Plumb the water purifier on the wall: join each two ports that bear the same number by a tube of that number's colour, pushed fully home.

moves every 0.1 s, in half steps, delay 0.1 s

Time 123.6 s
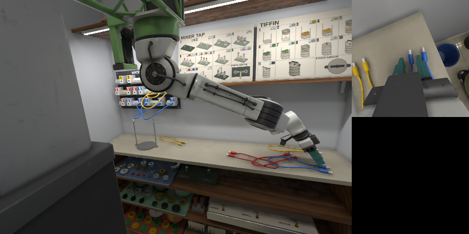C515 R661613415549581468446500416033e571539381

R502522498
R502510498
hold
hold
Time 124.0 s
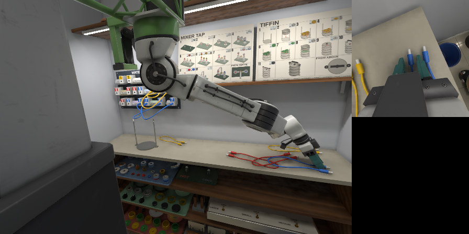C515 R662618415549581468445500416033e569542385

R498500500500500500467
hold
R500500500
hold
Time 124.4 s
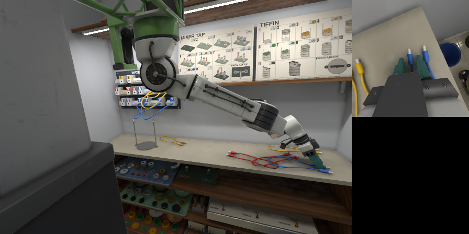C515 R662618415549581468445500416033e569542384

R500498500
hold
hold
hold
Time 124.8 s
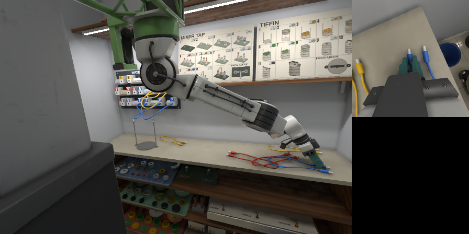C515 R662618415549581468445500416014e569542384

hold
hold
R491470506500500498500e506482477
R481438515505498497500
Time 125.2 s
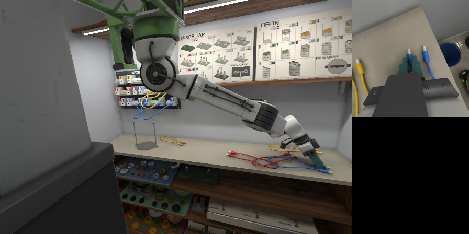C515 R662617415549581468445500416014e569542384

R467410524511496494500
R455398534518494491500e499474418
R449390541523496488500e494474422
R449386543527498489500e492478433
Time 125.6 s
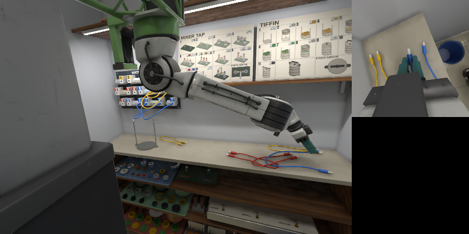C515 R654598421555581478449511415015e570536370

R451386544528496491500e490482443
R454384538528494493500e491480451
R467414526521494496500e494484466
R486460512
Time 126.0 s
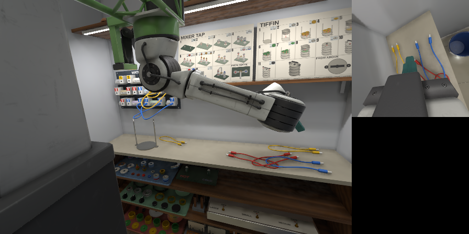C515 R644574430560580496453531417000e569532358

hold
hold
R509522494494496501533
R521546486485490503500
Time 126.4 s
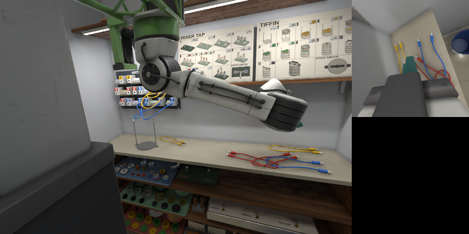C515 R643572430560580498454532417000e569531356

R532566484479488504500e505502517
R540578481477486506500e509502528
R544584482475486505500e511504539
R546582482475486505500
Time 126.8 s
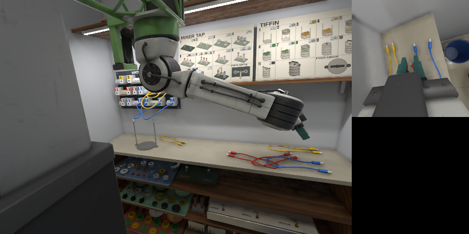C515 R652589426558581489462515409029e570532362

R544576484477488506500
R537572485480490506500
R524556490489494504500
R513538496496498501500e499510524
